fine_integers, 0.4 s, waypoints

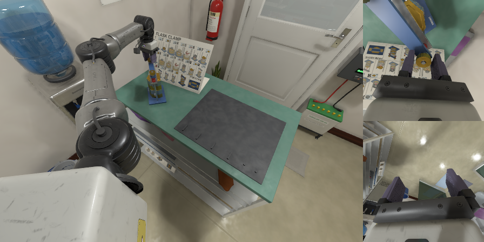R 479 -335 299, 0 0 -100, 0 -100 0, 94. L 86 881 223, 0 0 -100, -77 63 0, 39. Base. Head 83 53. Camera 169 74 674, 7 60 -80, 99 -12 0
47882,-33537,29910,31409,3,12,9400,8621,88081,22330,13437,-28382,27,3908,0,0,0,14498,9198

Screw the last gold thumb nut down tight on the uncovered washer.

47877,-33551,29933,31408,4,12,9400,8612,88047,22297,25096,-18891,44,3908,1,-2,-1,14482,9198
